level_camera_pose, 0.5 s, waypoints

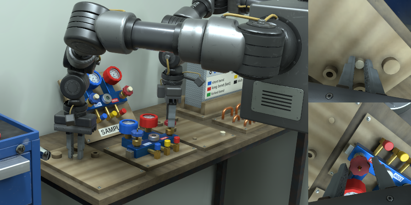R 72 517 1512, 0 100 0, 7 0 -100, 45. L -201 581 1369, 0 100 0, -97 0 24, 18. Base. Camera 595, 1 29 96, 100 -4 0
R518629628500600500507500400045 L450645592500600500403500524018 B500500500

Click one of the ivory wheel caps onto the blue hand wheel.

R519624629 L451641593500600500403500524008
